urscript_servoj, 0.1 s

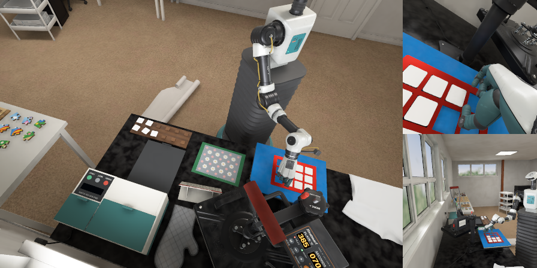R joints 31 1 70 -21 -68 50, 611 -292 130, 11 9 -99, 71 -71 1, 25, tips 16 19 107, 16 74 108, 6 43 74, -10 41 66, -22 40 59. Torso joints 426. Base. Camera 793 -896 1124, -50 26 -83, 40 91 4
servoj([0.5356, 0.0139, 1.2183, -0.3742, -1.1933, 0.8692])
rq_move(189)
set_thumb([0.016, 0.019, 0.107])
set_index([0.016, 0.074, 0.108])
set_middle([0.006, 0.043, 0.074])
set_ring([-0.010, 0.041, 0.066])
set_little([-0.022, 0.040, 0.059])
set_torso([0.426])
set_base([0.000, 0.000, 0.0000])

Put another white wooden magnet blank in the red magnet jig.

servoj([0.4554, 0.0757, 1.3814, -0.3462, -1.3136, 0.9394])
rq_move(188)
set_little([-0.021, 0.039, 0.059])
set_base([0.000, 0.000, -0.0001])
